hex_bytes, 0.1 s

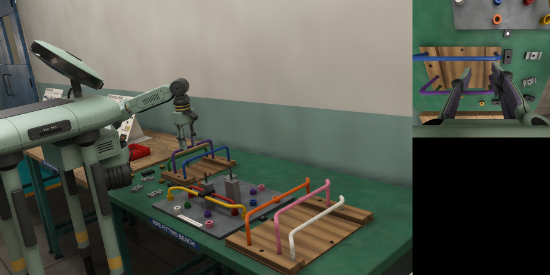R -144 496 1719, 0 100 -1, -78 0 -62, 41. Base. Camera 652, -4 27 96, 99 13 0

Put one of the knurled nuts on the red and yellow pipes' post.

6EC7727F9800800800A7C800800800
